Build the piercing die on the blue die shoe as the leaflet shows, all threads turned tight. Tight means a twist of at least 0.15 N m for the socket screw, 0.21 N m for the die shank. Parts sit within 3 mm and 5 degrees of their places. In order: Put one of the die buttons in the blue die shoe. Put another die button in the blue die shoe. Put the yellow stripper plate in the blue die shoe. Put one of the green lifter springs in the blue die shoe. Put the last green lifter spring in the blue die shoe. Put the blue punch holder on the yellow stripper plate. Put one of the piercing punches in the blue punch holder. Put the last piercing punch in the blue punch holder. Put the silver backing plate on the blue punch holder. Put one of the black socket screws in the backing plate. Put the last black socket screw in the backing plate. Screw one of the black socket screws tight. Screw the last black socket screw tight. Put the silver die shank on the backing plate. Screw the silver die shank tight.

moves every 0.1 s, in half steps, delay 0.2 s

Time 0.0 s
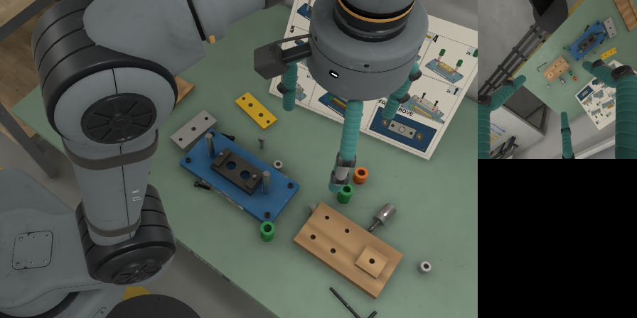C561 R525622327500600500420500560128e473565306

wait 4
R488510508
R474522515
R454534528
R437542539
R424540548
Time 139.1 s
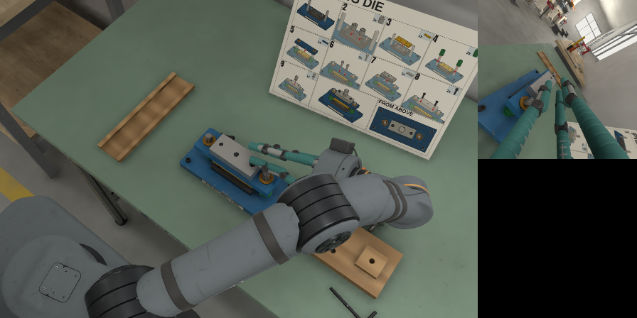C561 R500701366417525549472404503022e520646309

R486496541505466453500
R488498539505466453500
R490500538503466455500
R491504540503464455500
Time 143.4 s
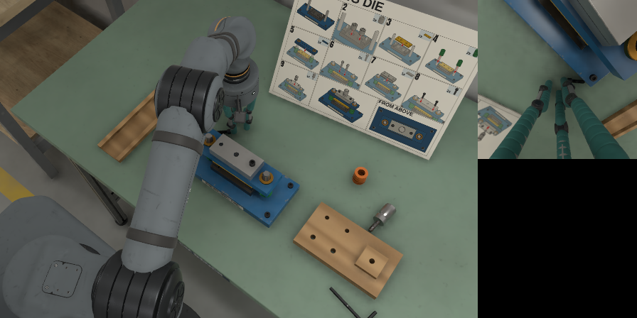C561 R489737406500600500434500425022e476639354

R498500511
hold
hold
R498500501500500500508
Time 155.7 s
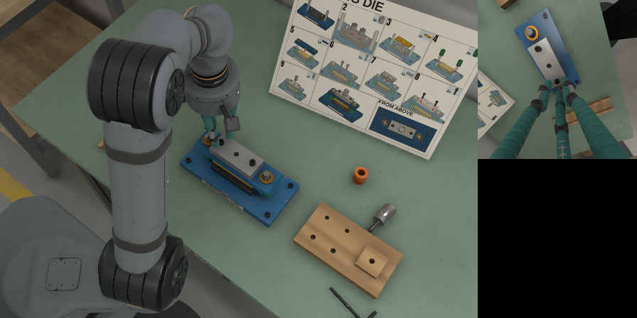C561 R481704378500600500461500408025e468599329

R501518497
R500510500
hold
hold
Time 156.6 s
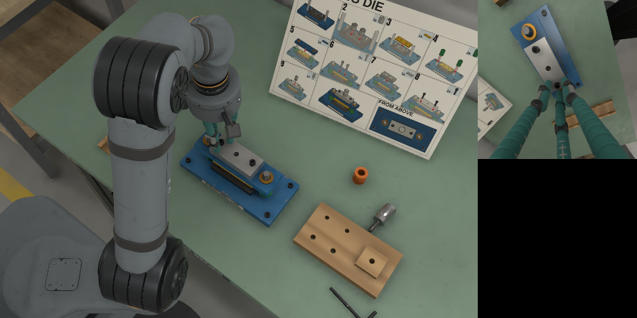C561 R481709378500600500461500408023e469601331

hold
hold
R500500500500506500500
R500500500500546500500
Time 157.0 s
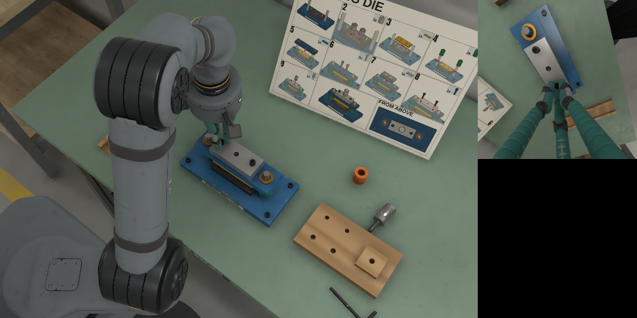C561 R481709378500600500461500408012e469601331

R500500500500588500500
R500500500500606500500
R500500500500608500500e501506497
R500500500500610500500
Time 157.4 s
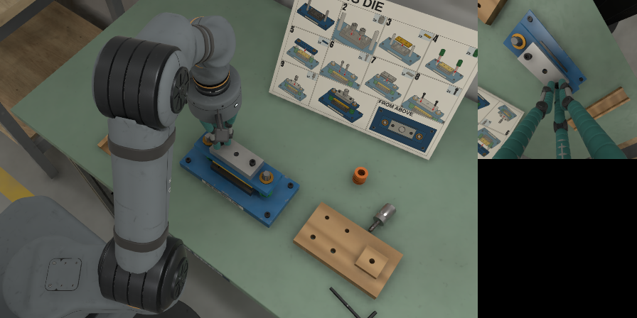C561 R481709378500600500432500426011e469601331

R500500500501610502500
R500500500501610502500
R500500500500610500500
R500500500500610500500
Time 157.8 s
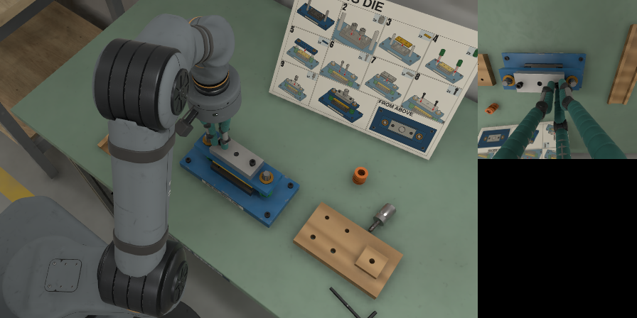C561 R481709378500600500400500500011e469601331

R500500500501610502500
R500500500501608502500
R500500500500608500500
R500500500500610500500e499504496
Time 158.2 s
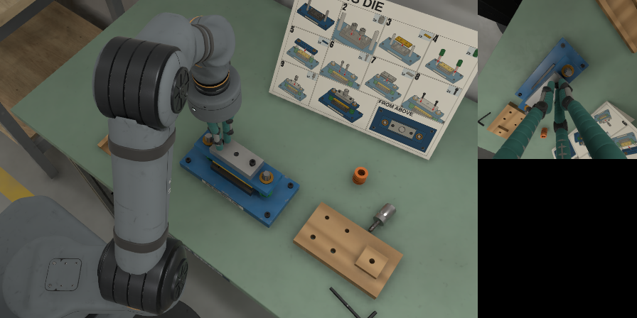C561 R481709378500600500433500575011e469601331

R500500500500610500500
R500500500500610500500
R500500500500610500500
R500500500500608500500
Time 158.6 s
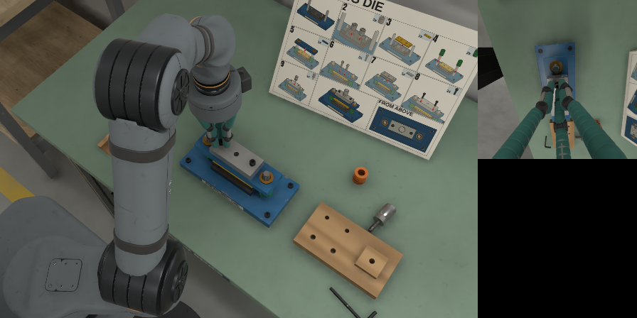C561 R481709378500600500510500599011e469601331

R500500500500608500500
R500500500500610500500
R500500500500610500500
R500500500500610500500e501504494
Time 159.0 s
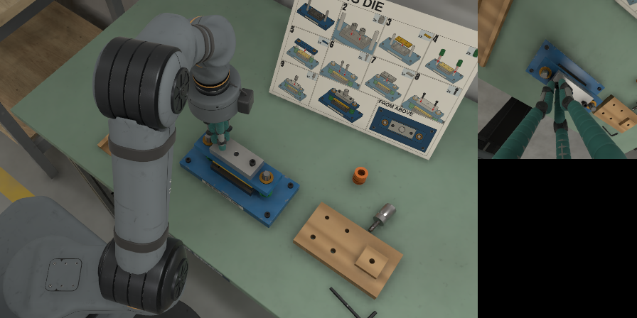C561 R481709378500600500580500559011e469601331

R500500500500602500500
R500500500500562500500
R500500500500522500500
hold
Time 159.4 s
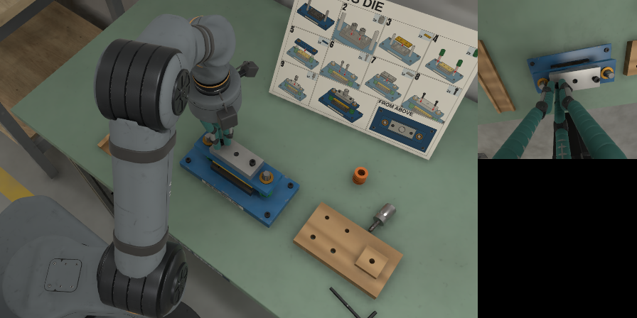C561 R481709378500600500598500482011e469602331

hold
R500500500500450500510
R500500500500402500508
R500500500500386500500
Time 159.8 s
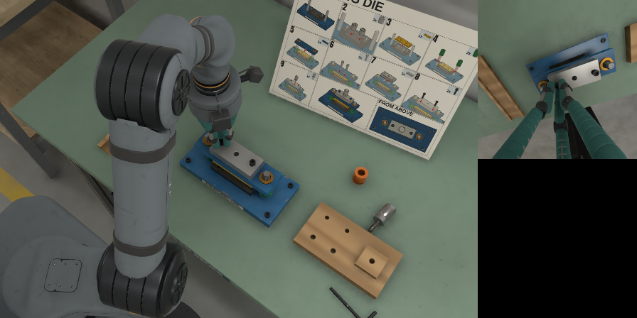C561 R481710378500600500596500473011e469602331

R500500500500384500500
R500500500500384500500
R500500500500384500500
R500500500500384500500
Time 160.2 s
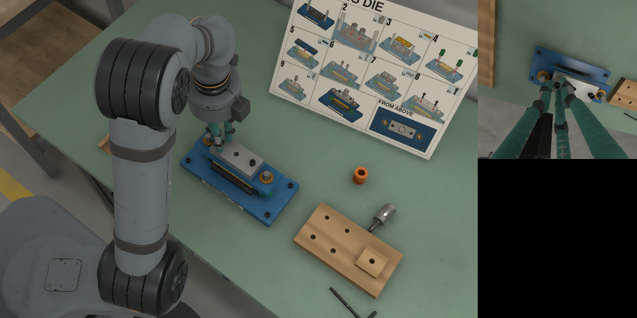C561 R481709378500600500586500550019e469601331

R500500500500386500500
R500500500500386500500
R500500500500384500500
R500500500500384500500e501508494
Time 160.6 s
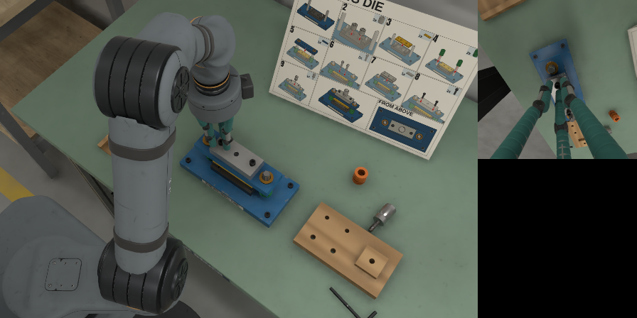C561 R481709378500600500516500599019e469601332

R500500500500384500500
R499500498500384500500
R498500501500384500500
R500500500500384500500
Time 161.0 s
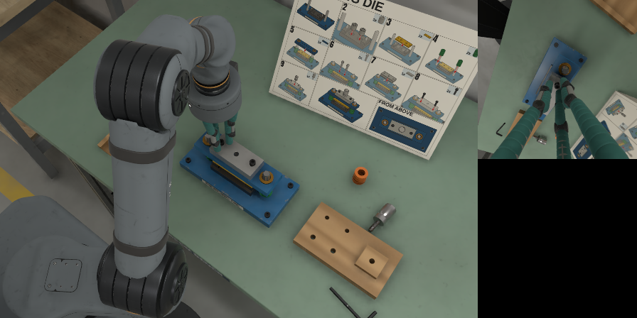C561 R481709378500600500434500575019e469602331

R500500500500386500500
R500500500500386500500
R500500500499384498500
R500500500499384498500
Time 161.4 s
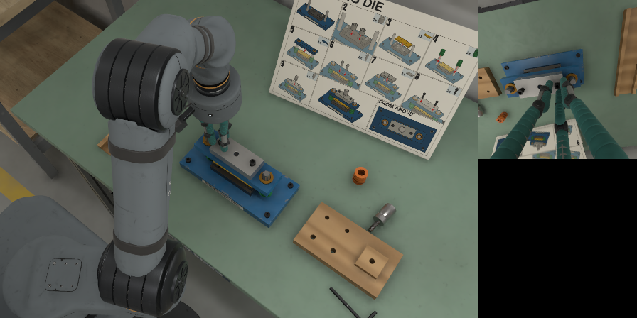C561 R481709378500600500400500497019e469601331

R500500500500384500500
R500500500500384500500
R502500499500384500500
R501500502499384498500
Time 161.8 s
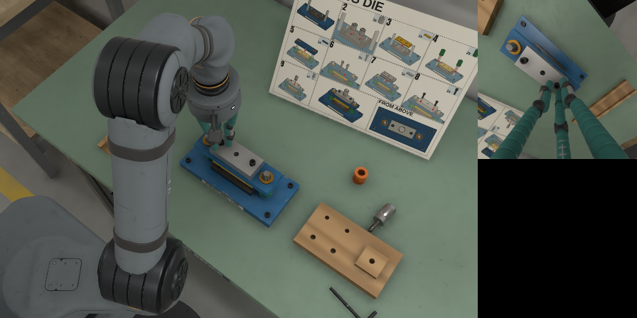C561 R481709378500600500439500421019e469601331

R500500500499384498500
R500500500500384500500
R500500500500394500500
R500500500500434500500
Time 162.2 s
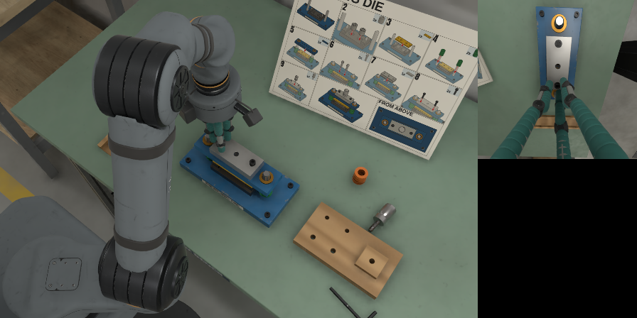C561 R481709378500600500522500403019e469601332

R500500500500476500500
hold
hold
R500500500500550500480e501506494
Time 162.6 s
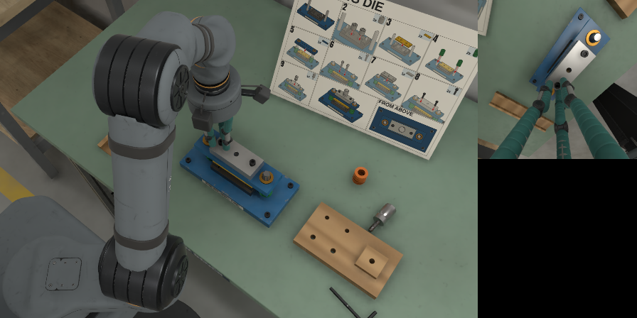C561 R481709378500600500568500426019e469601332

R500500500500600500500
R500500500500616500500
R500500500500616500500
R500500500500616500500
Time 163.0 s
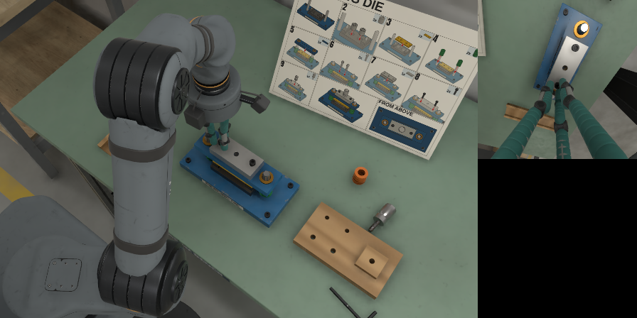C561 R481709378500600500537500407012e469601331

R500500500500616500500
R500500500501614502500
R500500500501616502500
R500502500500616500500
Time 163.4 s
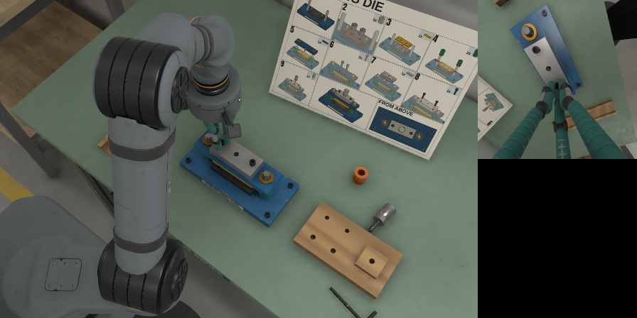C561 R481710378500600500452500412011e469601332

R500502500500614500500e501506497
R500502500500616500500
R500502500501616502500
R500502500501616502500
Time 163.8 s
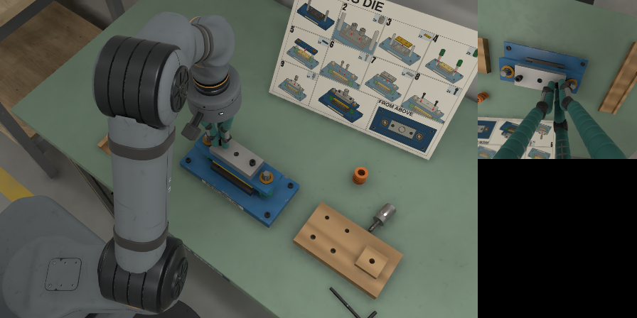C561 R481709378500600500404500471010e469601331

R500502500500616500500
R500502500500616500500
R500502500500616500500
R500502500500614500500
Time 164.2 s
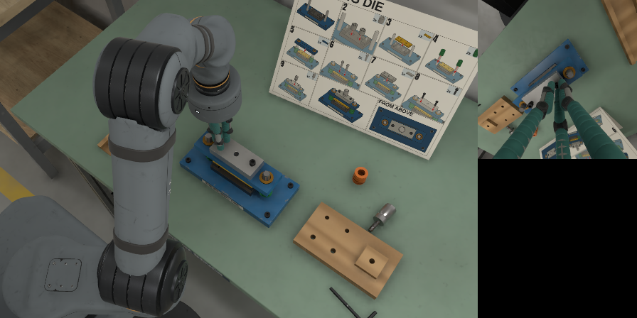C561 R481710378500600500423500564010e469601332

R500502500500614500500
R500502500500616500500e500504493
R500502500500616500500
R500502500502616499500
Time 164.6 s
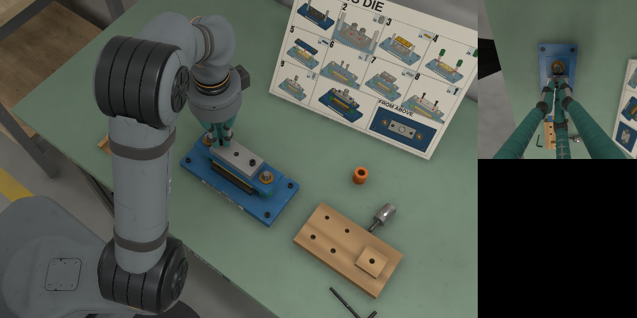C561 R481710378500600499500501600010e469601332

R500502500500616500500
R500502500500616500500
R500502500500616500500
R500502500500614500500
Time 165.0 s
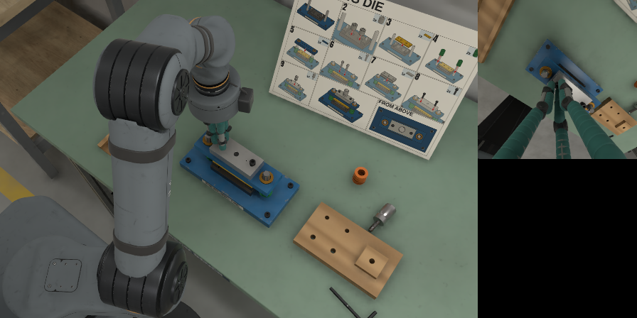C561 R481710378500600500578500563010e469601331

R500502500500606500500
R500502500500566500500
R500502500500524500500
hold
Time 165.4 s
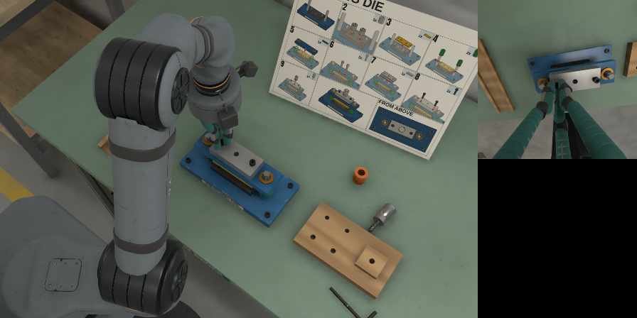C561 R481710378500600500599500483010e469601331

hold
R500502500500450500510
R500502500500402500509
R500502500500384500500
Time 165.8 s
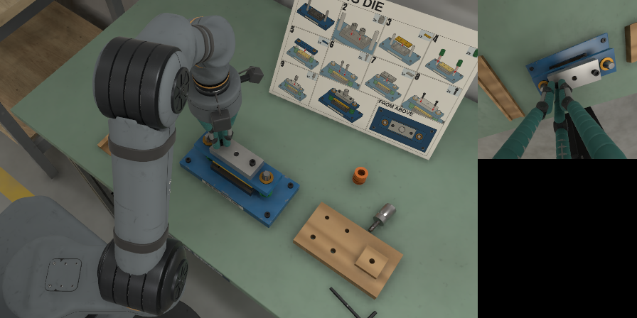C561 R481710378500600500596500472010e469601332

R500502500500380500500
R500500500500382500500e501504497
R500500500500384500500
R500500500500384500500
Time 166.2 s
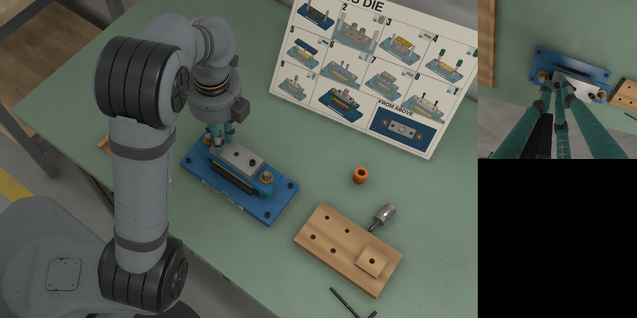C561 R481710378500600500586500550019e469601332

R500500500500384500500
R500500500500386500500
R500500500500386500500
R500500500500384500500
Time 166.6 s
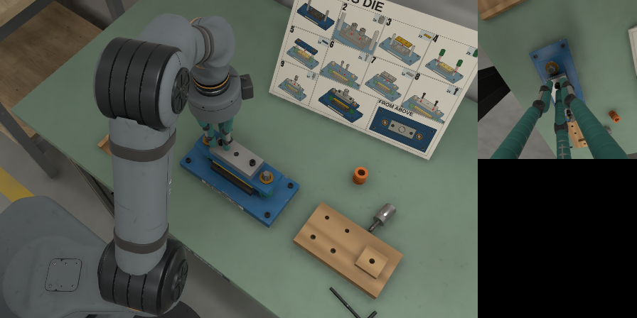C561 R481710378500600500516500599019e469601331

R501500502500384500500
R501500502500384500500
R500500500500384500500
R500500500500384500500
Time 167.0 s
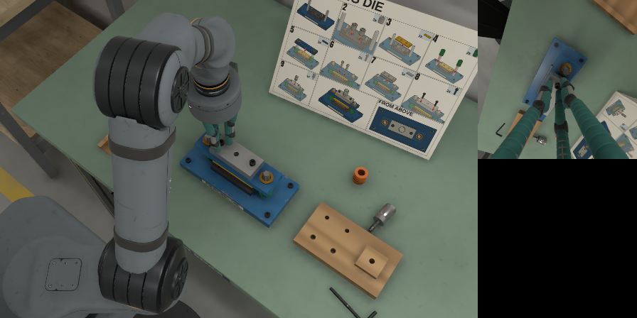C561 R481710378500600500434500575019e469601332

R500500500500386500500e501506494
R500500500499386498500
R499500498499384498500
R498500501500384500500
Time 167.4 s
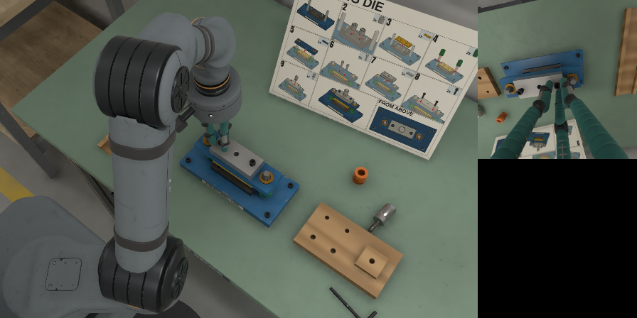C561 R481710378500600500400500497019e469601331

R500500500500384500500
R502500499500384500500
R500500500500384500500
R500500500499384498500
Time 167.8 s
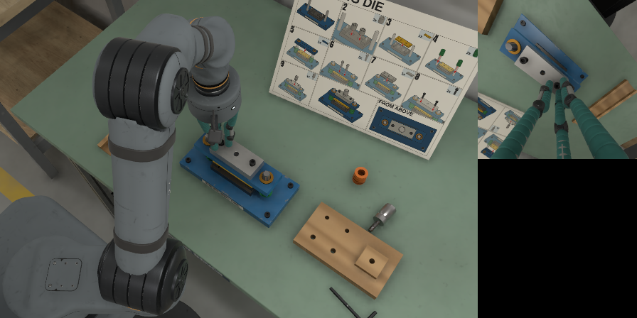C561 R481710378500600500439500421019e469601331

R500500500499386498500
R500500500500386500500
R500500500500392500500
R500500500500432500500
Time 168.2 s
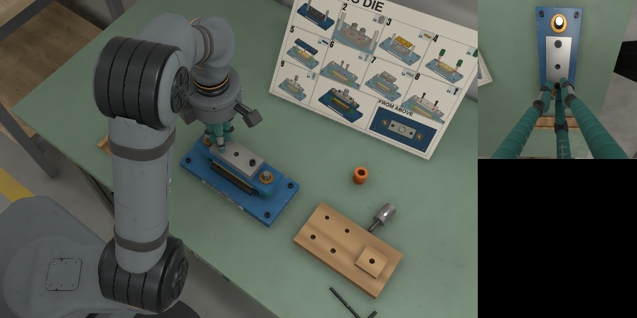C561 R481710378500600500522500402019e469601332

hold
hold
hold
R500500500500548500481
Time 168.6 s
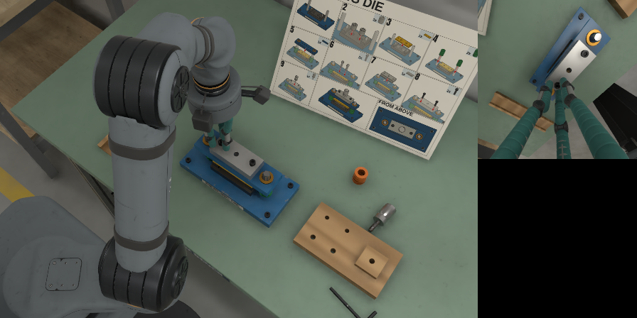C561 R481710378500600500568500426019e469601332

R500500500500598500500
R500500500500616500500e501504497
R500500500500616500500
R500500500500614500500
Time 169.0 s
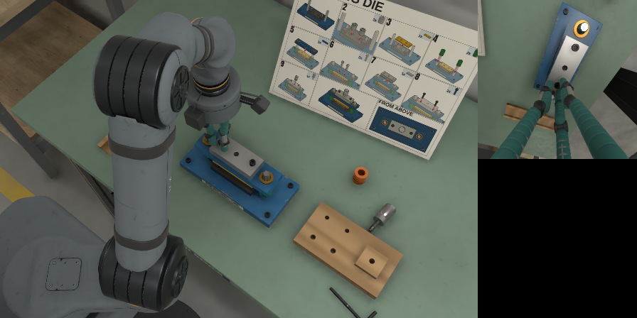C561 R481710378500600500537500407014e469601332

R500500500500616500500
R500500500501616502500
R500500500501616502500
R500500500500616500500
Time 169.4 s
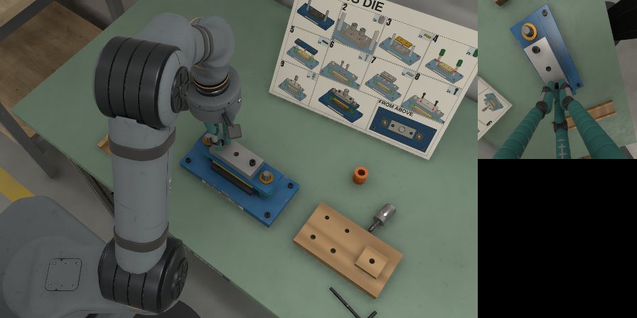C561 R481710378500600500452500412012e469601332

R500500500500616500500e501504497
R500500500501616502500
R500500500501616502500
R500500500501616502500
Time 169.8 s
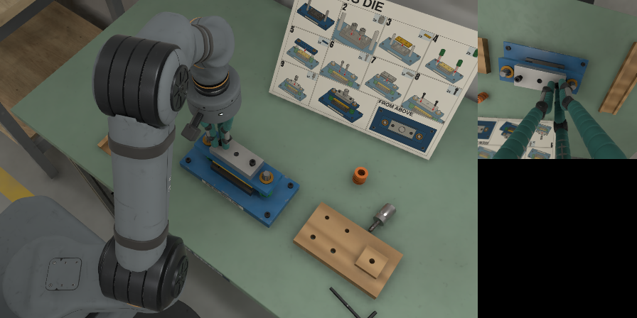C561 R481710378501600499402500482011e469601332

R500500500500614500500
R500500500500614500500
R500500500500616500500
R500500500500616500500e500504493
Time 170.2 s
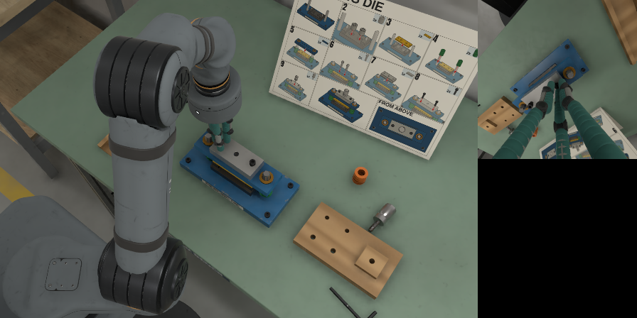C561 R481710378500600500423500564011e469601332

R500500500500616500500
R500500500500616500500
R500500500500616500500
R500500500500616500500
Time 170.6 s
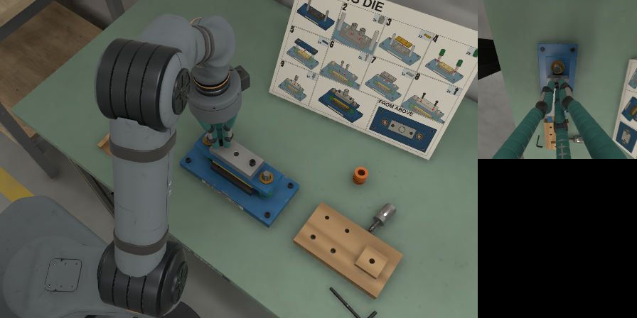C561 R481710378500600500500500600011e469602332

R500500500500616500500
R500500500500616500500
R500500500500614500500
R500500500500616500500
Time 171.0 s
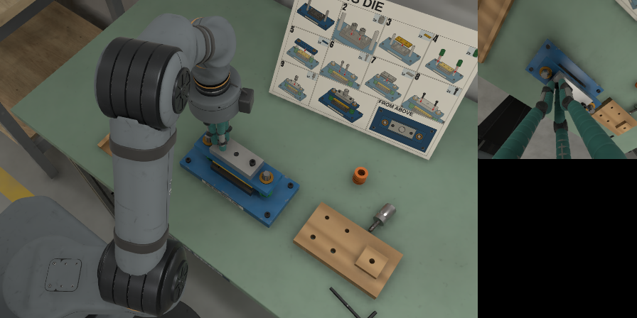C561 R481710378500600499578501563011e469602332

R500500500500608500500e501504497
R500500500500566500500
hold
R500500500500504500500
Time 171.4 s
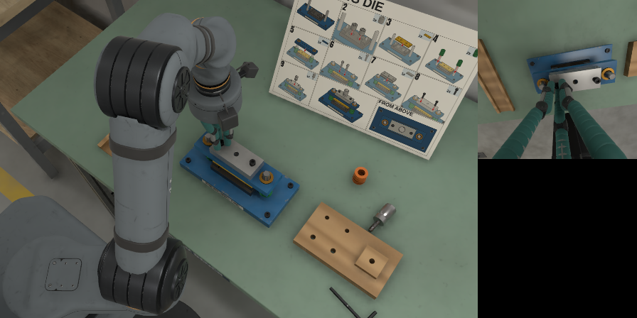C561 R481710378500600500598500483011e469602332

hold
hold
R500500500500450500510
R500500500500402500508
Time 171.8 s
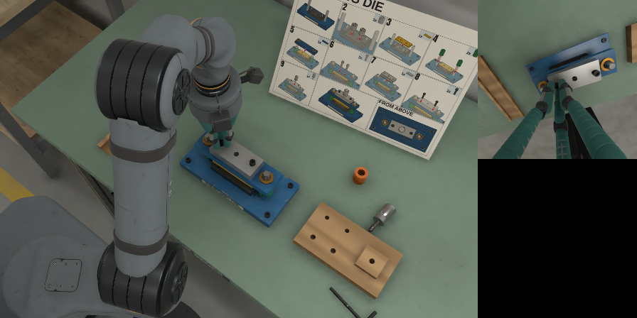C561 R481710378500600500596500473011e469602331

R500500500500386500500
R500500500500384500500
R500500500500384500500
R500500500500384500500
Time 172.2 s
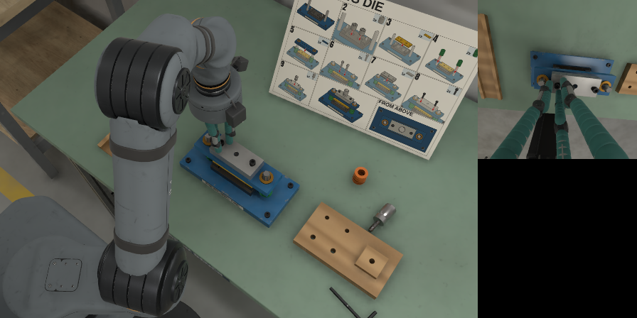C561 R481710378500600500595500530020e469602332

R500500500500384500500
R500500500502384499500
R500500500500384500500
R500500500500386500500
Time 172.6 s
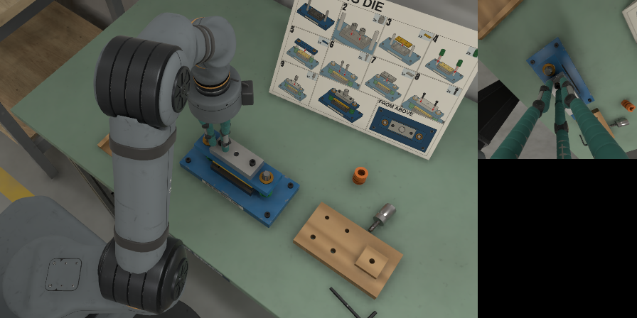C561 R481710378500600500537501593020e469601332

R500500500500386500500e501506494
R500500500500384500500
R499500498500384500500
R500500500500384500500
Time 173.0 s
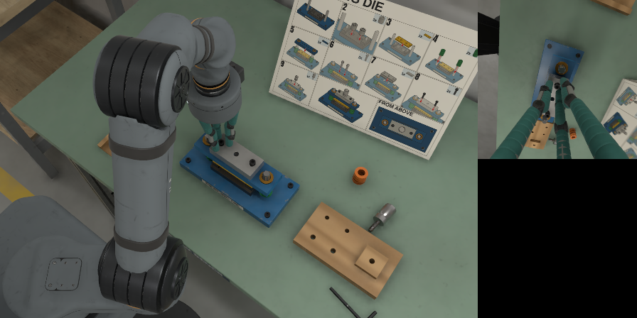C561 R481710378500600500452500588020e469601331

R501500502500384500500
R500500500500384500500
R500500500499384498500
R500500500499386498500
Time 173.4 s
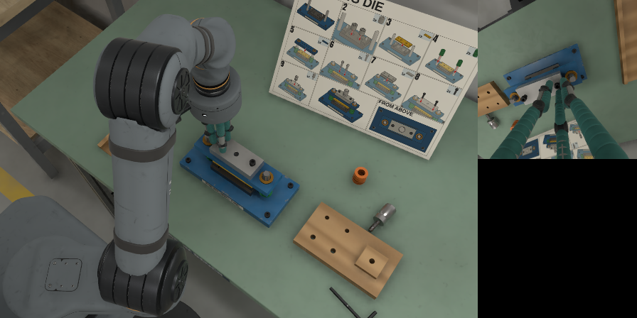C561 R481710378500600500402500519020e469601331

R500500500500384500500
R500500500500384500500
R500500500500384500500
R500500500499384498500
